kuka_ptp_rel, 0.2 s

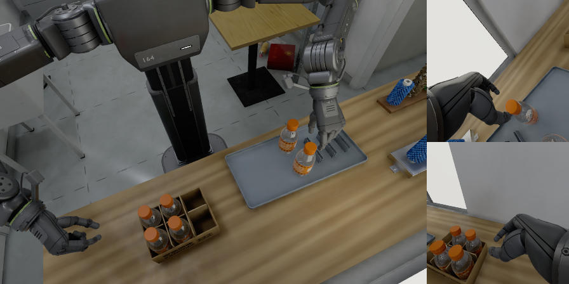R joints 99 77 -113 98 127 -30 7, 534 -301 1079, -3 64 -77, 100 5 0, 6, tips 13 26 104, 13 52 105, 5 37 62, -8 34 56, -18 33 50. L joints 86 72 -92 119 60 -58 47, 509 272 1071, 0 0 -100, -99 16 0, 26, tips 12 -12 105, 12 -67 106, 5 -36 62, -8 -33 55, -18 -33 50. Torso joints 819. Base. Camera 766 -58 1610, -55 13 -83, 35 93 -9

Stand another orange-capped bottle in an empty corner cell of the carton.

R: PTP_REL {A1 0.09, A2 0.07, A3 -0.05, A4 0.16, A5 -0.18, A6 0.03, A7 0.17}
R: GRIP(6.2)
L: PTP_REL {A1 -0.15, A2 0.12, A3 0.00, A4 0.06, A5 -0.10, A6 0.16, A7 0.21}
L: GRIP(26.1)
